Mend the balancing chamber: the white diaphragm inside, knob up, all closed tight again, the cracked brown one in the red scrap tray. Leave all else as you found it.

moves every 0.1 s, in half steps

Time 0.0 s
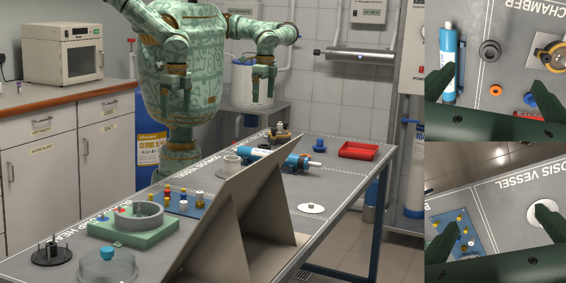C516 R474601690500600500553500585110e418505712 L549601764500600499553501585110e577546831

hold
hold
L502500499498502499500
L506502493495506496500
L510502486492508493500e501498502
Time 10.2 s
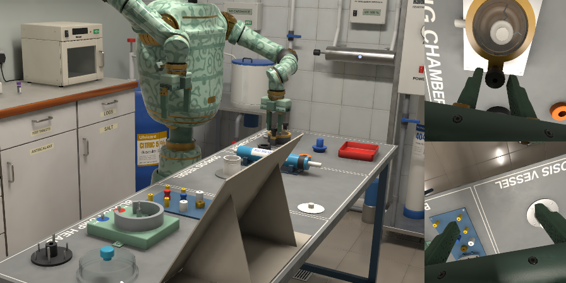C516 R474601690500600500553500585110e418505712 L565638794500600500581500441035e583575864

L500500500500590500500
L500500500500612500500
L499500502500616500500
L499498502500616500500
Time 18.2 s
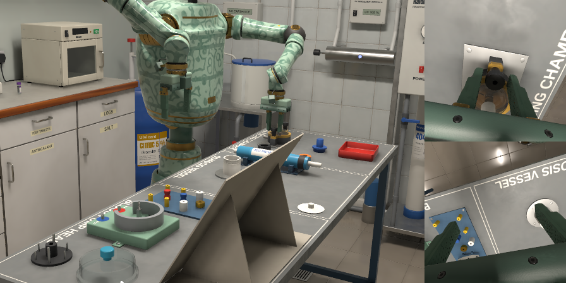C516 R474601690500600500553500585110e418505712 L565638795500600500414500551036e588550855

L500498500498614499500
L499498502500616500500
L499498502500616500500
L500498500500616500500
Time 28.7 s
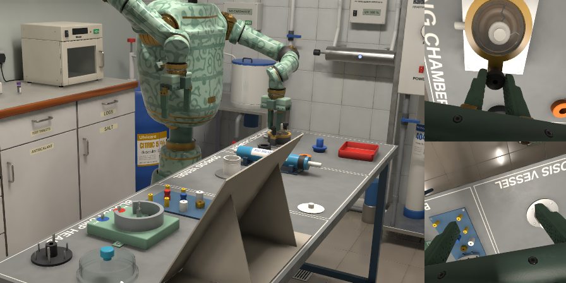C516 R474601690500600500553500585110e418505712 L566636795501600500580500440025e584572864

hold
hold
L498484499
L499470498500506500500
L493470494500528500500
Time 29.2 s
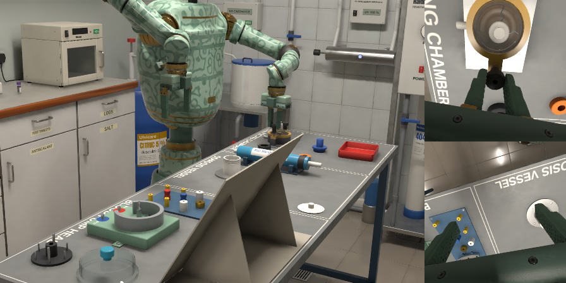C516 R474601690500600500553500585110e418505712 L566633795501600500579499439025e585571864

L489478488500554500500
L479486479499578502500
L473492471499594502500
L470500468500602500500
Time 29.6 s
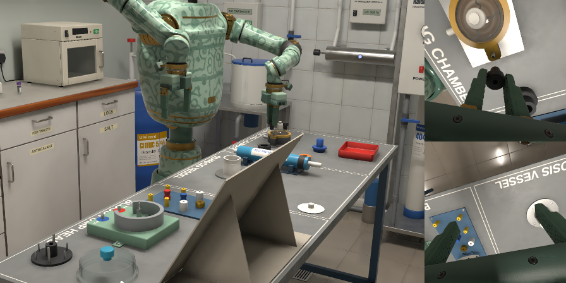C516 R474601690500600500553500585110e418505712 L562630790500600500539500408025e586565858

L474508469498602499500
L478518475498602499500
L484526483500602500500
L487532488500602500500
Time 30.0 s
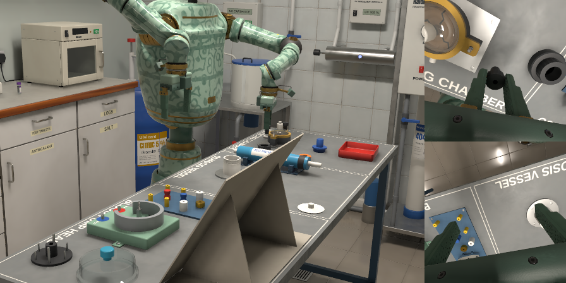C516 R474601690500600500553500585110e418505712 L557634785500600500466500406025e584561850

L490538491498602501500
L493542494498600501500
L497542497498596499500
L498536499500582500500
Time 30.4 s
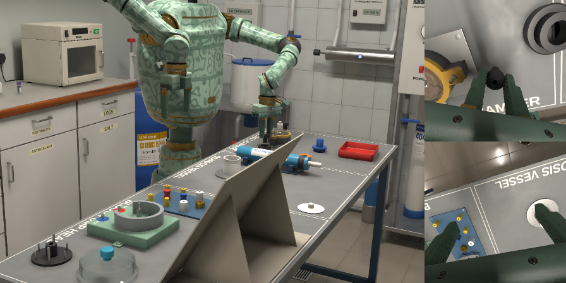C516 R474601690500600500553500585110e418505712 L556643783500600500412500452025e582561845

L498528499500562500500
L500522500500534500500
L499518502
L500510500
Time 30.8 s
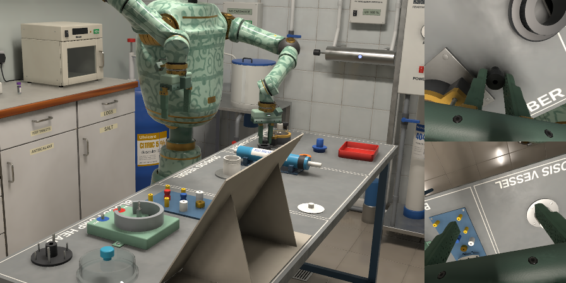C516 R474601690500600500553500585110e418505712 L556647783500600500402500479025e581562843

hold
hold
hold
hold
L499500502500500500519
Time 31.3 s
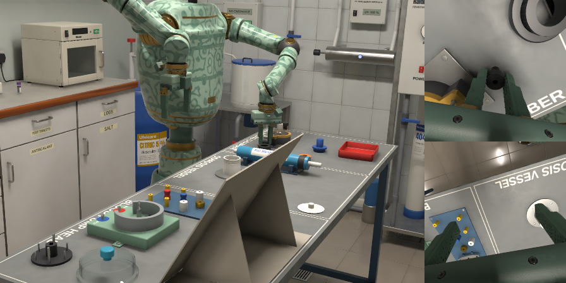C516 R474601690500600500553500585110e418505712 L556648783500600500402500479025e581563843

hold
hold
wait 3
L500494500500506500500
L500488500500514500500
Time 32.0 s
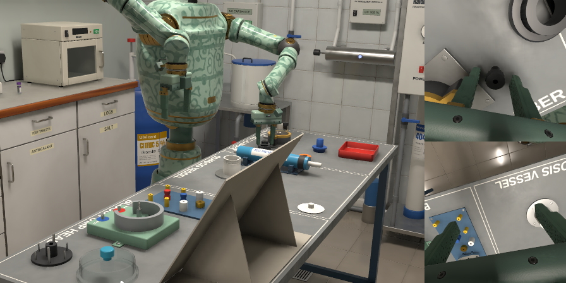C516 R474601690500600500553500585110e418505712 L556648783500600500402500481044e581562843

L500478500498526499500
L500466500498540499500
L501448504500566500500
L504434507500588500500
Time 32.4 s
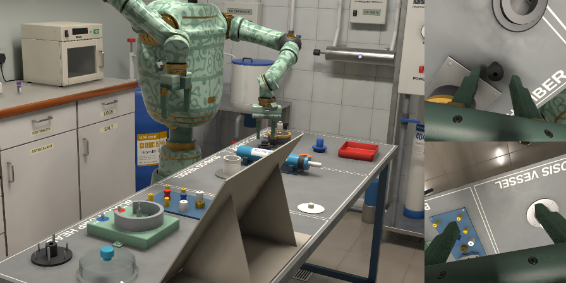C516 R474601690500600500553500585110e418505712 L556641783500600499401501511044e583556843

L508434515500600500500
L514442523500604500500
L523456536502606501500
L530468546502606501500
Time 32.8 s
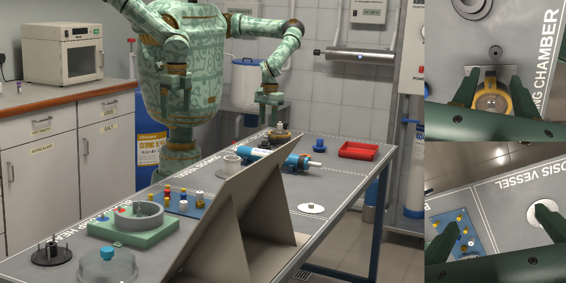C516 R474601690500600500553500585110e418505712 L558630787501600499427501569044e586542847

L539484559500606500500
L543494567499604502500
L546500572502604501500
L546500572500606500500
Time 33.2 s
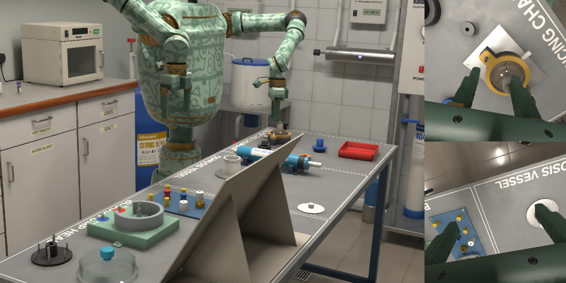C516 R474601690500600500553500585110e418505712 L567627801500600499504501600044e589534859

L546500572500606500500
L544502569500606500500e509498576
L540508564500606500500e508516573
L536518556500602500500e504512557
